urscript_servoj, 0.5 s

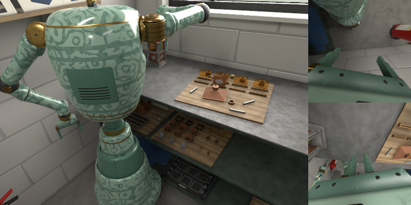R joints 99 55 -99 100 143 -115 -88, 418 -289 1069, -27 3 -96, -16 -99 1, 22. L joints -10 51 -54 96 33 -55 103, 131 324 646, 1 1 -100, -56 83 0, 110. Torso joints 402. Base. Camera -871 -263 1497, 84 4 -54, 1 -100 -6
servoj([1.7335, 0.9540, -1.7316, 1.7491, 2.4905, -2.0135, -1.5286]) # right
rq_move(205) # right
servoj([-0.1738, 0.8988, -0.9483, 1.6827, 0.5796, -0.9527, 1.8014]) # left
rq_move(0) # left
set_torso([0.402])
set_base([0.000, 0.000, 0.0000])

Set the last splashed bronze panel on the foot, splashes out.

servoj([1.7454, 1.3796, -1.7500, 1.8606, 2.4553, -1.9500, -1.3017]) # right
servoj([-0.1743, 0.8989, -0.9481, 1.6835, 0.5792, -0.9540, 1.8023]) # left
